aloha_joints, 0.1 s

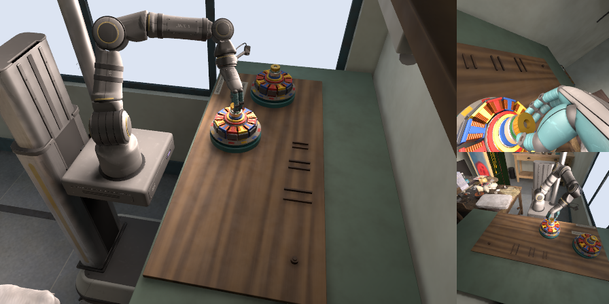R joints 74 -31 92 97 -6 78 86, 409 147 143, 1 0 -100, 42 -91 0, 26, tips 12 20 104, 20 60 105, 5 58 105. Torso joints 446. Base. Camera 546 -699 765, -13 71 -69, 98 18 0
[1.287, -0.541, 1.613, 1.693, -0.104, 1.357, 1.506, 0.32, 0.012, 0.020, 0.104, 0.020, 0.060, 0.105, 0.005, 0.058, 0.105, 0.446, 0.000, 0.000, 0.000]

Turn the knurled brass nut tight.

[1.678, -0.778, 1.750, 1.379, 0.140, 1.776, 1.828, 0.32, 0.012, 0.020, 0.104, 0.020, 0.061, 0.105, 0.005, 0.059, 0.105, 0.447, 0.000, 0.000, 0.000]
